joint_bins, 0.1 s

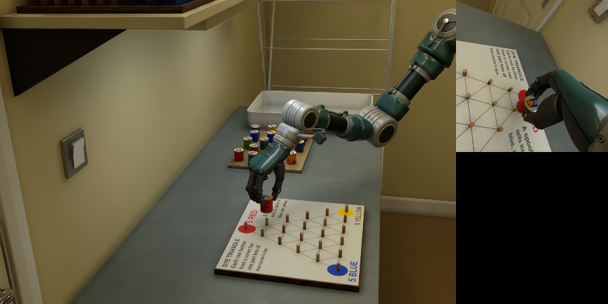R joints 34 19 1 77 11 -72 7, 678 -321 96, 5 -1 -100, 98 -21 5, 25, tips 15 27 124, 24 67 125, 6 68 125, -10 43 56, -22 42 51. Torso joints 792. Base. Camera 1589 512 708, -64 -68 -37, -72 69 -4

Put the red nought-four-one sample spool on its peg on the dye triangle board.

127 127 128 125 128 132 128 28 128 128 128 128 128 128 128 128 128 128 128 128 128 128 128 128 128 128 128
